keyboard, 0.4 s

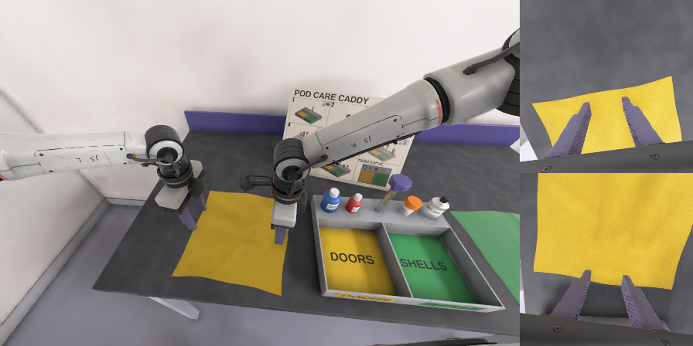R 57 482 247, 0 100 0, 18 0 98, 53. L -182 479 288, 0 100 1, 22 -1 98, 54. Base. Head -5 46. Camera 532, 0 72 69, 100 0 0

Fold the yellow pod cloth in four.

R> f5 L> f8 s1 k1 q3
